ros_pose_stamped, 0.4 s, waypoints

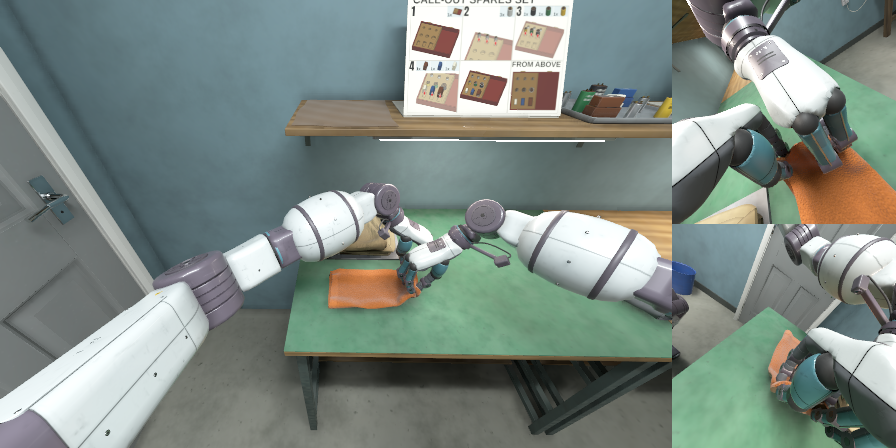R 680 -223 842, 0 9 -100, -2 100 9, 0, tips 22 49 152, 30 71 154, 6 69 153. L 765 -227 841, 0 -1 -100, -2 100 -1, 0, tips 21 -45 154, 30 -66 155, 5 -65 155. Base. Head 0 37. Camera 224 0 1403, 80 0 -60, 0 -100 0
right_pose: {position: {x: 0.6800, y: -0.2225, z: 0.8417}, orientation: {x: -0.011, y: 0.999, z: 0.043, w: 0.002}}
right_gripper: {position: 0.0002}
right_thumb: {thumb_x: 0.0218, thumb_y: 0.0490, thumb_z: 0.1517}
right_index: {index_x: 0.0303, index_y: 0.0707, index_z: 0.1539}
right_middle: {middle_x: 0.0060, middle_y: 0.0686, middle_z: 0.1530}
left_pose: {position: {x: 0.7652, y: -0.2268, z: 0.8411}, orientation: {x: -0.009, y: 1.000, z: -0.003, w: 0.002}}
left_gripper: {position: 0.0001}
left_thumb: {thumb_x: 0.0209, thumb_y: -0.0449, thumb_z: 0.1536}
left_index: {index_x: 0.0303, index_y: -0.0656, index_z: 0.1554}
left_middle: {middle_x: 0.0052, middle_y: -0.0651, middle_z: 0.1552}
base: {forward: 0.0000, left: 0.0000, turn_left: 0.000}
head: {pan: 0.000, tilt: 0.648}

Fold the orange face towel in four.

right_pose: {position: {x: 0.6801, y: -0.2126, z: 0.8486}, orientation: {x: -0.011, y: 0.999, z: 0.041, w: 0.002}}
right_gripper: {position: 0.0000}
right_thumb: {thumb_x: 0.0235, thumb_y: 0.0630, thumb_z: 0.1466}
right_index: {index_x: 0.0297, index_y: 0.0599, index_z: 0.1499}
right_middle: {middle_x: 0.0061, middle_y: 0.0660, middle_z: 0.1520}
left_pose: {position: {x: 0.7652, y: -0.2161, z: 0.8481}, orientation: {x: -0.009, y: 1.000, z: -0.003, w: 0.002}}
left_gripper: {position: 0.0000}
left_thumb: {thumb_x: 0.0229, thumb_y: -0.0662, thumb_z: 0.1465}
left_index: {index_x: 0.0291, index_y: -0.0507, index_z: 0.1493}
left_middle: {middle_x: 0.0059, middle_y: -0.0574, middle_z: 0.1513}
base: {forward: 0.0000, left: -0.0001, turn_left: 0.000}
